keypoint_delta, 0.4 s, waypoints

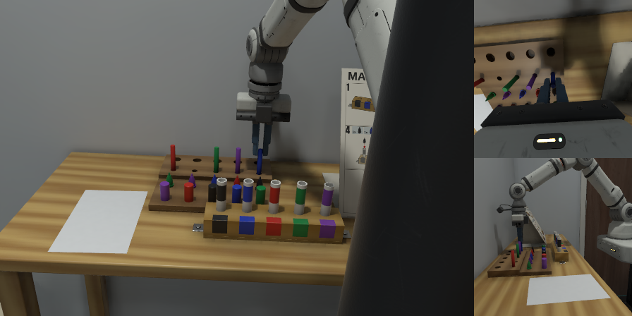R 67 380 851, 0 100 -1, 100 0 -2, 10. Base. Camera 463, 2 43 90, 100 -4 0

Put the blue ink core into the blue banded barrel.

R500487500510500500490501501
